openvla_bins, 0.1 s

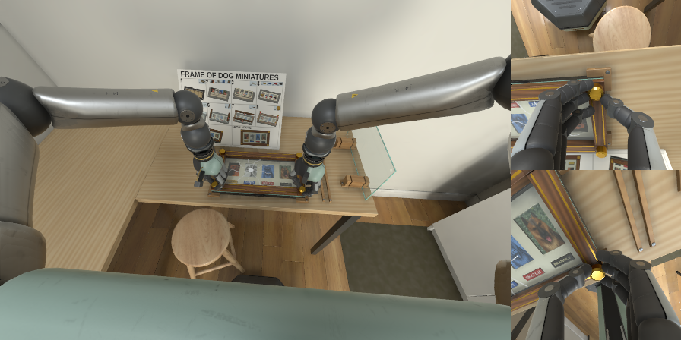R 169 57 683, 1 59 81, 90 34 -27, 14, tips 0 -15 144, 23 9 144, 0 16 147, -23 14 146. L -146 40 694, 4 58 81, -97 -16 16, 15, tips 0 16 144, 23 -13 145, 0 -17 147, -23 -7 144. Base. Head 4 54. Camera 646, 0 -58 -82

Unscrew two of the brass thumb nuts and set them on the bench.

127 128 128 128 103 94 0 128 128 128 128 129 129 128 128 128 128 128 128 127 128 128 128 104 94 0 128 129 128 128 128 128 128 127 127 128 128 128 128 128 128 128 128
